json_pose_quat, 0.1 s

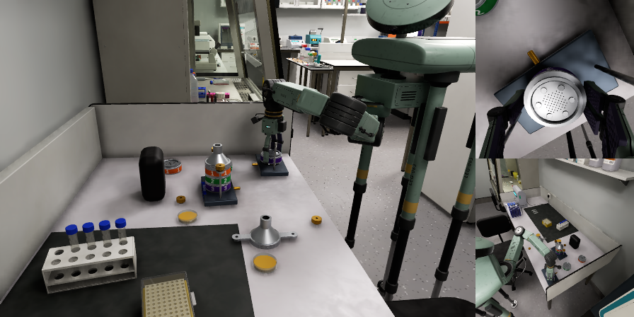R 524 -131 851, 0 0 -100, -70 -71 0, 79. Base. Camera 957 966 1312, -25 -89 -38, -97 26 1
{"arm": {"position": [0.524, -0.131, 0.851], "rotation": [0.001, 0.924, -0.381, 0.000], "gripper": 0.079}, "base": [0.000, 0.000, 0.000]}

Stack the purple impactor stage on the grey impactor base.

{"arm": {"position": [0.524, -0.131, 0.843], "gripper": 0.069}}
